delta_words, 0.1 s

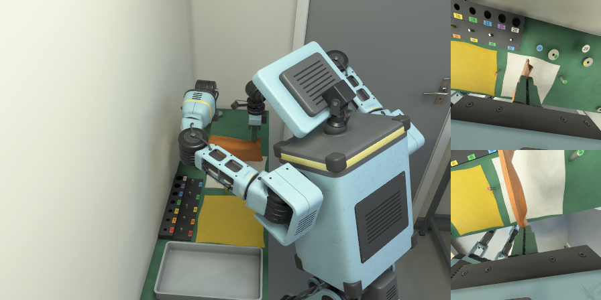R 113 931 1313, -1 100 -1, 10 1 100, 2. L -75 931 1331, 0 100 1, 11 -1 99, 2. Base. Camera 1148, 0 60 80, 100 0 0

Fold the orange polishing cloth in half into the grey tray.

R down 1 away 2 tipaway 0 open 1 L down 1 away 2 tipaway 0 close 1 B493506500
